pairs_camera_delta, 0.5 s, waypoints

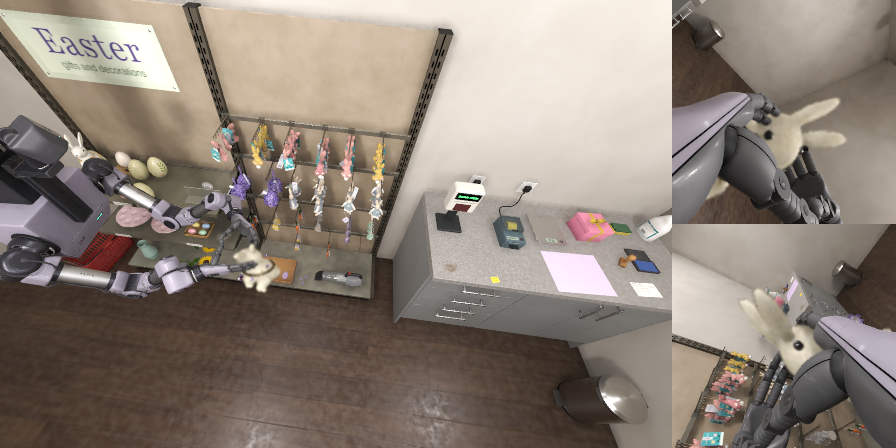R -400 93 1020, 37 -79 49, 90 43 3, 96, tips 14 -4 125, 30 143 97, 5 153 101, -20 146 95, -44 122 85. L -396 71 1042, -15 73 -67, -95 -30 -12, 96, tips 15 12 123, 28 -120 114, 5 -124 122, -14 -87 124, -42 -114 94. Base. Camera 1194, 5 -60 -80

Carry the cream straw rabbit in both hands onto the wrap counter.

R: position x=+1 y=-2 z=-1 rotation rx=-0.2 ry=+0.3 rz=-0.1 thumb thumb_x=+0 thumb_y=+0 thumb_z=+0 index index_x=+1 index_y=+0 index_z=+1 middle middle_x=+0 middle_y=+0 middle_z=+1 ring ring_x=+0 ring_y=-2 ring_z=+2 little little_x=+0 little_y=-1 little_z=+1 | L: position x=-1 y=+1 z=+0 rotation rx=-0.6 ry=+0.5 rz=+0.6 thumb thumb_x=+0 thumb_y=+0 thumb_z=+0 index index_x=+0 index_y=+1 index_z=+1 middle middle_x=+0 middle_y=+2 middle_z=+1 ring ring_x=+0 ring_y=-10 ring_z=-3 little little_x=+1 little_y=+0 little_z=+0 | base forward=+24 left=-1 turn_left=+0.0
